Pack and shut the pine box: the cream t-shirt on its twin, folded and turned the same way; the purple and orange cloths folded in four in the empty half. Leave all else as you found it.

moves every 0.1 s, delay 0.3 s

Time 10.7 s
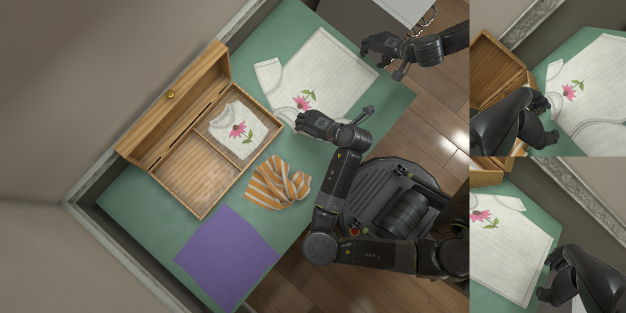C580 R612814385500600500424500565046t515516624i521577625m504577625r488578622l473580609e705756396 L563815328500600500576500435046t515483624i521423625m504423625r488422622l472420609e562782236

R501517499 L500517499
R501510499 L501511499
R501505499 L501505499
hold
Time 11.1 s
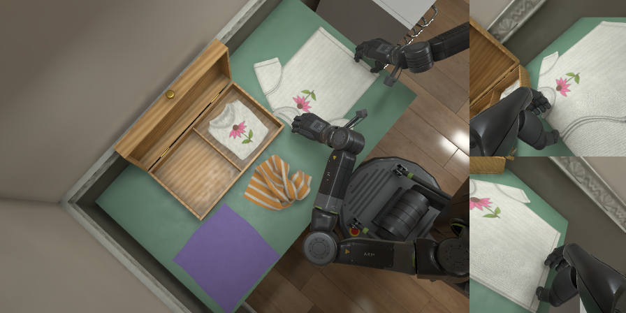C580 R612826386500600500424500565046t515516624i521577625m504577625r488578622l473580609e704761396 L563826329500600500576499435046t515483624i521423625m504423625r488422622l472420609e563787235

hold
hold
R500499499 L503500502
R500500499 L505501504
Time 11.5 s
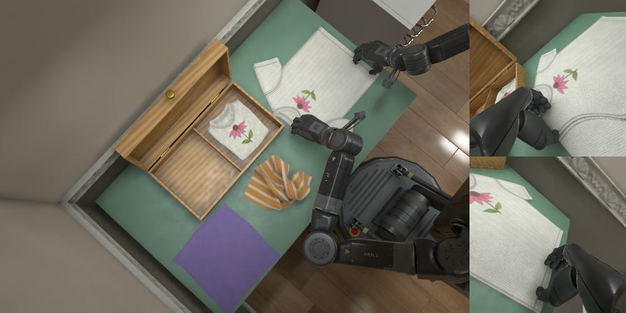C580 R612828386500600500424500565046t515516624i521577625m504577625r488578622l473580609e704762396 L563828329500600500576500435046t515483624i521423625m504423625r488422622l472420609e564787235

R500502499 L504502503
R501503500 L502502501
hold
hold
R501501499501500500500t500505500i500496500m500495500r500495500l500494500 L501502499501500501500t500495500i500505500m500505500r500505500l501505500e498499499
